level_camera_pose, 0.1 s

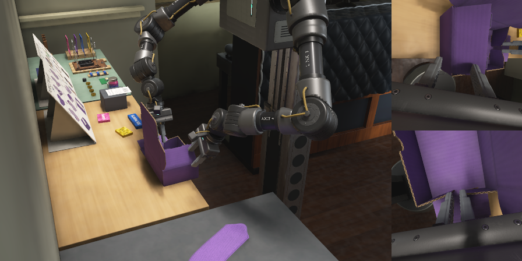R -146 806 1403, 13 94 -30, -91 -1 -41, 13. L -15 765 1217, -50 81 32, -18 -45 87, 54. Base. Camera 1650, 0 48 88, 100 1 0
R464702601513594470409499459013 L496691554450581532482455587054 B500500500

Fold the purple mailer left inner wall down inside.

R463704602512595472409500459016 L492697557450580533482453587057
